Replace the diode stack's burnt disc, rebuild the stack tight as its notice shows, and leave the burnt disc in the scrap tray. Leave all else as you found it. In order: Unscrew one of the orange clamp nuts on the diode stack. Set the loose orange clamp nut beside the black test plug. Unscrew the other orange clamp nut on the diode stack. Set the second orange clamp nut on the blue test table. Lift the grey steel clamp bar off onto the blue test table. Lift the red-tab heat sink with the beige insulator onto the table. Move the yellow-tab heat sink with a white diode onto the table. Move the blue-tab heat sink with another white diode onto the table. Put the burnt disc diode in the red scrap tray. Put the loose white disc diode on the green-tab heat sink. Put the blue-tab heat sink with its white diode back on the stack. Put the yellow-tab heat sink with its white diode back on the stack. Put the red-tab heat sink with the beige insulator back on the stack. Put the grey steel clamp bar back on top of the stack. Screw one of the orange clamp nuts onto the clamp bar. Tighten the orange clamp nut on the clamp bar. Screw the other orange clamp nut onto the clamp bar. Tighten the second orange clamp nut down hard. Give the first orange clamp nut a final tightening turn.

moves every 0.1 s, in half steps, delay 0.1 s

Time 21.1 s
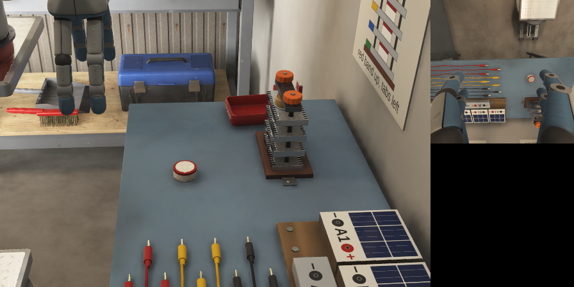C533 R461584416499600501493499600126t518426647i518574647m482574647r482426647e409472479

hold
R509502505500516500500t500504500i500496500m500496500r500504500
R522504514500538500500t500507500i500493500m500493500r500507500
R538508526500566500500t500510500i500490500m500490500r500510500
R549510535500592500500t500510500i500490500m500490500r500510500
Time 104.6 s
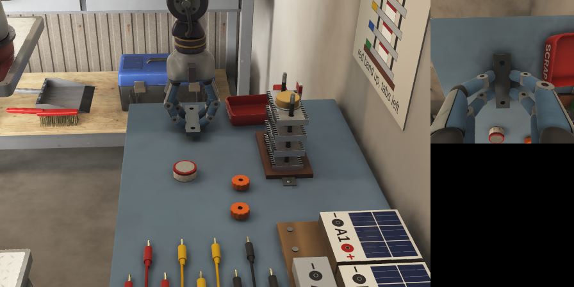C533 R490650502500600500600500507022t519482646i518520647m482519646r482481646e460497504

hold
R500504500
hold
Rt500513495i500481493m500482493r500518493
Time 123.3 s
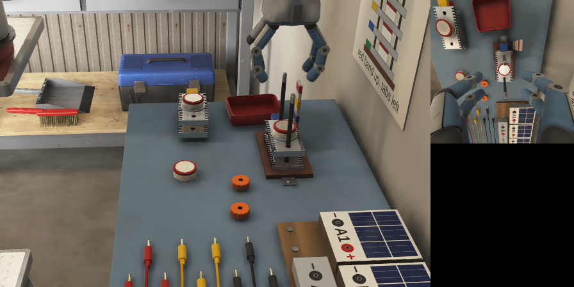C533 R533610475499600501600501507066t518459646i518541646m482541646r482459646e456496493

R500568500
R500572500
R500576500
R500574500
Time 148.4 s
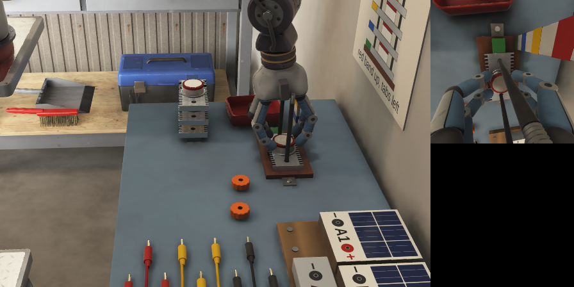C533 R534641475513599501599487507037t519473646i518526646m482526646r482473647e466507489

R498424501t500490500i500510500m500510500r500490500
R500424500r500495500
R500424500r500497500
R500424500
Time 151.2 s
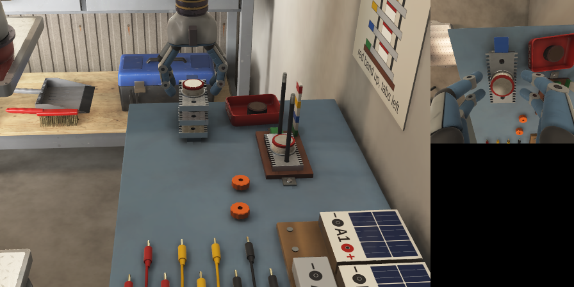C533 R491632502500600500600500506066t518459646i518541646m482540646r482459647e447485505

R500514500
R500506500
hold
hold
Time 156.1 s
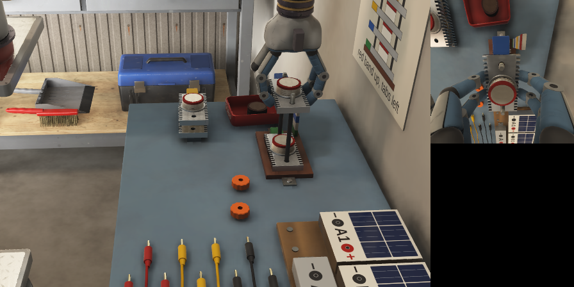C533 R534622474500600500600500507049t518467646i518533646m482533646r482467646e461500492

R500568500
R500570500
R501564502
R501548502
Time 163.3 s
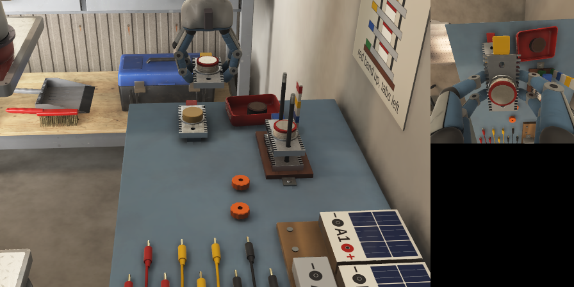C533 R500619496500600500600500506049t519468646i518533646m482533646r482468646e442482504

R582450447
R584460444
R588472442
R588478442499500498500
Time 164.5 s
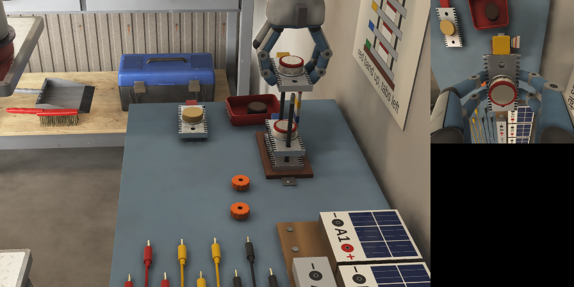C533 R534610474500600500600500506049t519468646i518533646m482533646r482468646e457496493

R498506501
R498512501500498500500
R498518501
R498520501
R500522500
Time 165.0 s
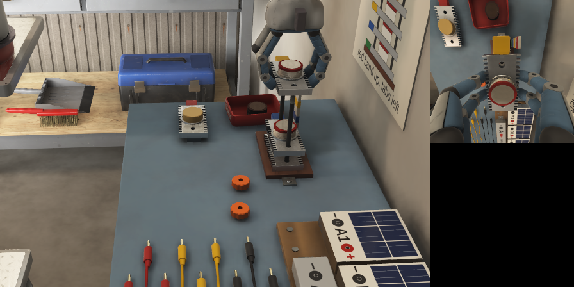C533 R534613474500600500600500507049t519468646i518533646m482533646r482468646e457497493

R500522500
R500522500
R500520500
R500512500
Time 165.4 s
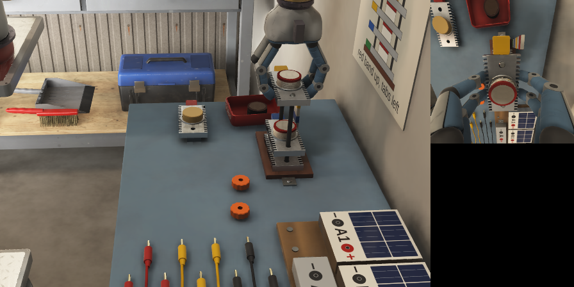C533 R533618474500600500600500507049t519468646i518533646m482533646r482468646e459499492

R500508500
hold
hold
R500520500
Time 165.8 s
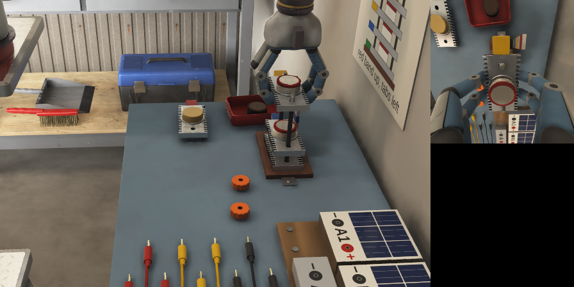C533 R533620474500600500600500507049t519468646i518533646m482533646r482468646e460500492

R500542500
R500560500
R500558500
R500548500
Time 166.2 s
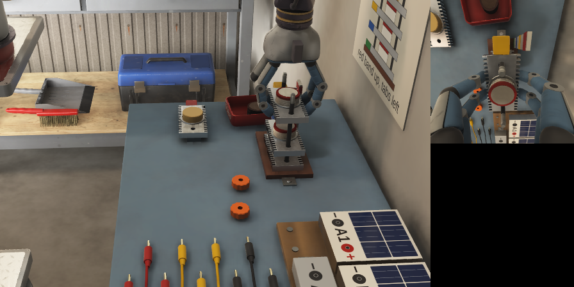C533 R534627474500600500600500507049t519468646i518533646m482533646r482468646e463504491

R500532500
R500516500
hold
hold
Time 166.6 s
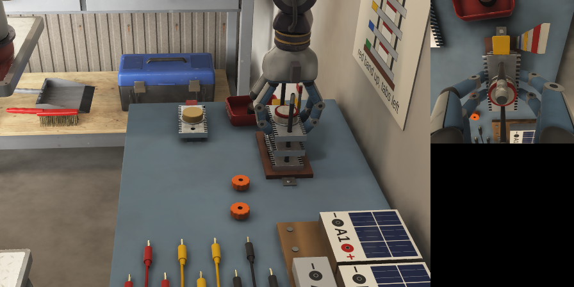C533 R534635474500600500600500507049t519468646i518533646m482533646r482468646e466508490

R500502500t500521494i500469490m500469490r500531490
Rt500507499i500489498m500489498r500511498
Rt500499500i500500501m500500501r500500501
Ri500501500m500501500r500499500
hold
R500500500t500500499i500500499m500500499
R500478500t500498500i500502500m500502500r500498500
R500454500t500494500i500506500m500506500r500493500
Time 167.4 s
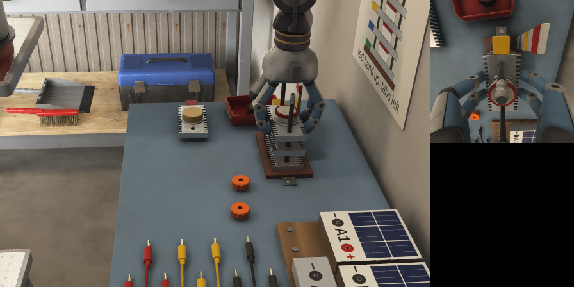C533 R534635474500600500600500507055t519465646i518536646m482536646r482465646e466508490

R500432500t500493500i500506500m500506500r500492500
R500426500t500496500i500504500m500504500r500495500
R500420500r500499500
R498420501
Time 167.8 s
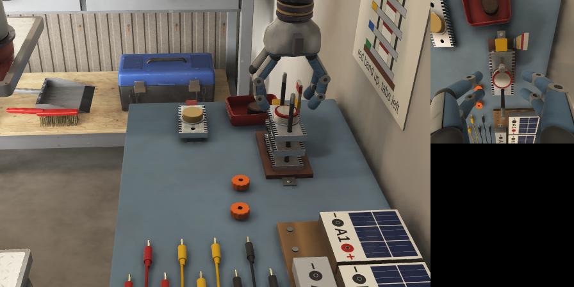C533 R534621474500600500600500507066t519459646i518541646m482541646r482458646e461501492

R492428506
R482442513
R458470528
R435498541
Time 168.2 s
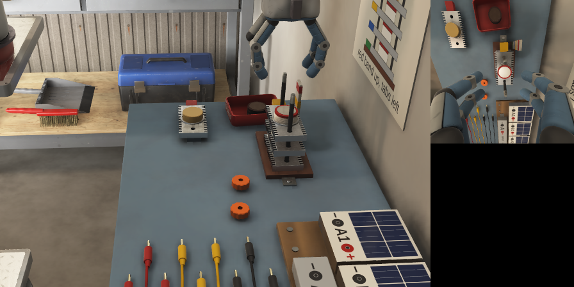C533 R531607476500600500600500507066t519459646i518541646m482541646r482459646e454494494

R420526552
R417544553
R415554554500502500500
R417560553
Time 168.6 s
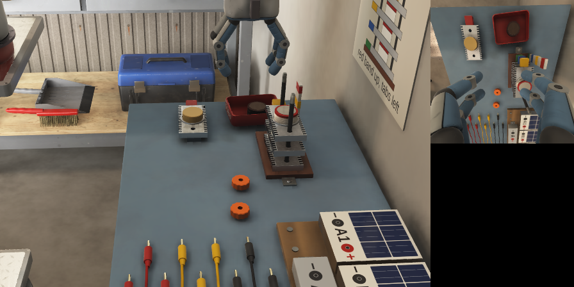C533 R514613486500600500600500507066t519459646i518541646m482541646r482459646e447486499

R421566554
R426570549
R432574544
R442574537
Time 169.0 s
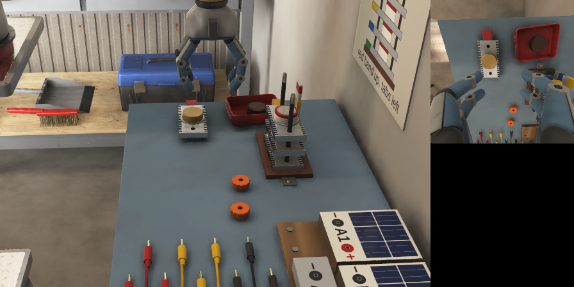C533 R498627497500600500600500506066t519459646i518541646m482541646r482459646e445485503

R461562525
R478544514
R492524506
hold
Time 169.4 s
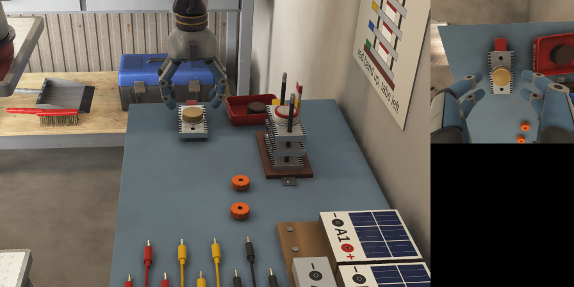C533 R491639502500600500600500506066t519459646i518541646m482541646r482459646e451489505

hold
hold
R499516498
R499532498
R499544498
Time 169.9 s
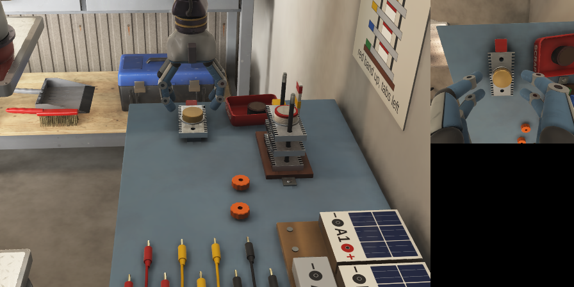C533 R490640502500600500600500506066t519459646i518541646m482541646r482459646e453490505

R500544500500502500500
R502538499
R500526500
R500514500
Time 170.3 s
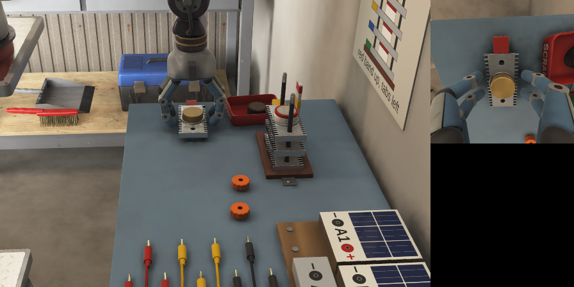C533 R490649501500600500600500506066t519459646i518541646m482541646r482459646e459496504

hold
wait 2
Rt500504500i500496500m500496500r500504500
Rt500505500i500495500m500495500r500505500
Rt500505500r500505500
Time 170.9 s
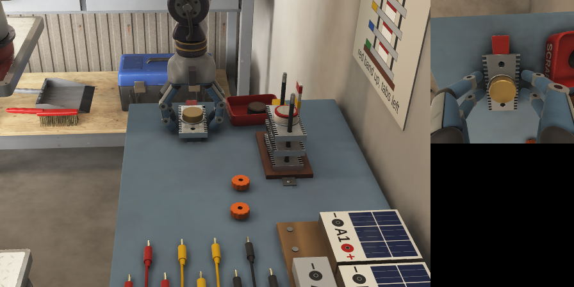C533 R490650501500600500600500506065t519460646i518540646m482540646r482459646e460498504

Rt500505500i500495500m500495500r500505500
Rt500504500i500495500m500495500r500505500
Rt500501500i500495500r500505500
Ri500499500m500499500r500501500
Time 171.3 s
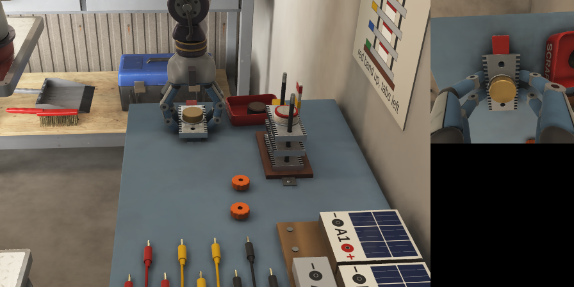C533 R490650501500600500600500506053t519465646i518535646m482535646r482465647e460498504

Rt500511498i500484497m500484497r500516497
Rt500523494i500469490m500468490r500532490
Rt500530490i500459484m500459484r500542483
R500488500
R500464500
R505434496r500540484
R515410489
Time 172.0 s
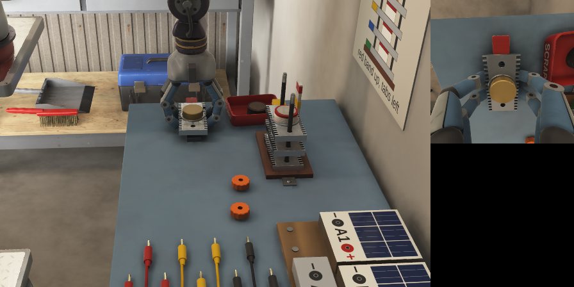C533 R490647501500600500600500506049t519467646i518533646m482533646r482468646e458496504

R530400480
R547400472
R560410462501498502500
R570420455
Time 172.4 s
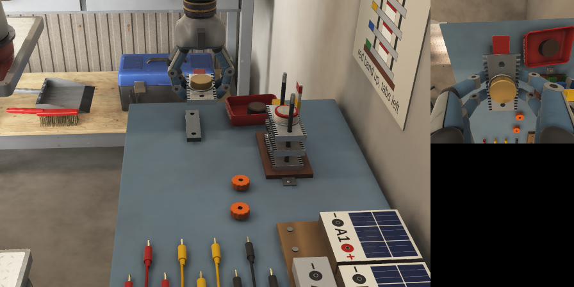C533 R496628498500600500600500506049t519468646i518533646m482533646r482468646e446485504

R576432450
R582440447
R587450445
R591458443
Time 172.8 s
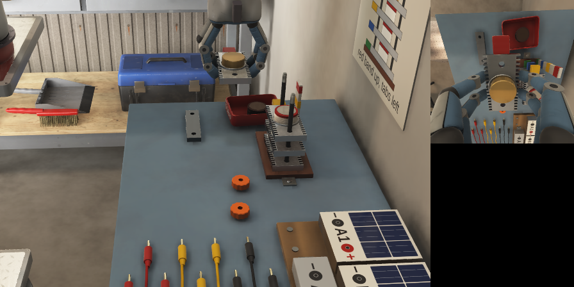C533 R512613488499600500600501506049t519468646i518533646m482533646r482468646e445485500

R587472445
R578486449
R558504463
R531518481
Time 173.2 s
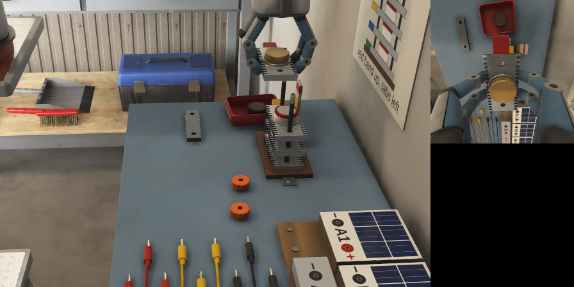C533 R530607476499600500600501506049t519468646i518533646m482533646r482468646e453492494

R510520493
R502512499
hold
hold
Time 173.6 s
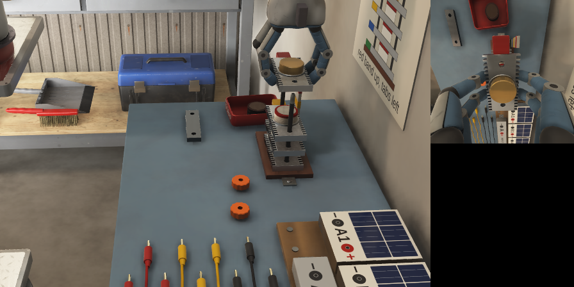C533 R534610474499600500600501506049t519468646i518533646m482533646r482468646e457496493

hold
R500504500
R498512501499498498500
R498518501
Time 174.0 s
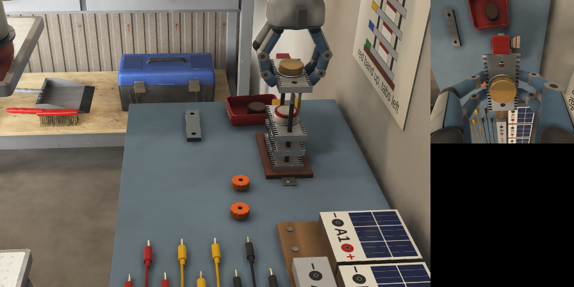C533 R534611474500600500600500507049t519468646i518533646m482533646r482468646e457496493

R498520501
R500522500
R500522500
R500520500
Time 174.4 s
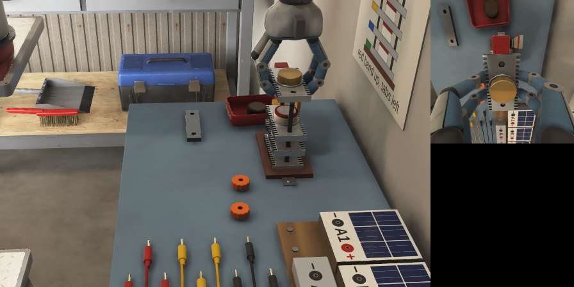C533 R534616474500600500600500507049t519468646i518533646m482533646r482468646e458498492

R500520500
hold
hold
R500498500
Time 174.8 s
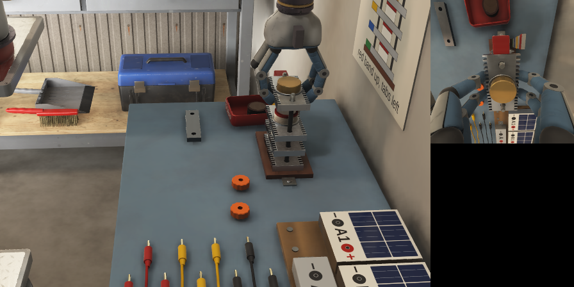C533 R534619474500600500600500507049t519468646i518533646m482533646r482468646e460500492

hold
R500502500
R500516500
R500532500
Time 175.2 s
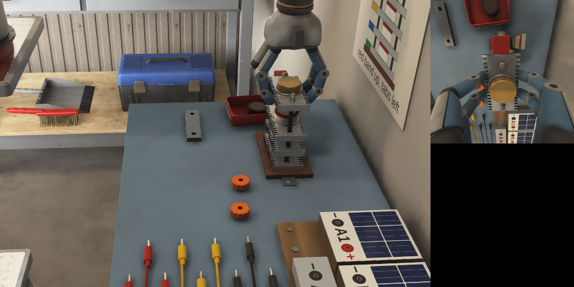C533 R534620474500600500600500507049t519468646i518533646m482533646r482468646e460500492

R501536502
R500528500
R500514500
hold
